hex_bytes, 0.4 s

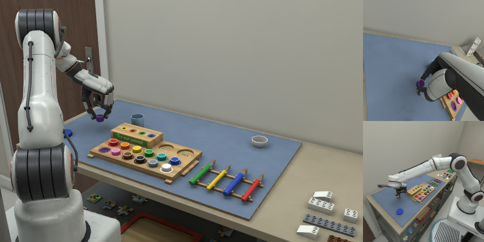R -309 606 1424, -1 100 0, 98 1 20, 11, tips 22 42 176, 22 88 178, 9 62 94, -14 58 83, -30 58 75. Base. Camera 677, 0 41 91, 100 -1 0

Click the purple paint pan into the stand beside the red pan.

3AD82A6F0800800800FFF80080080080080080080280E7E47F481A7E57FC8067F4800800800
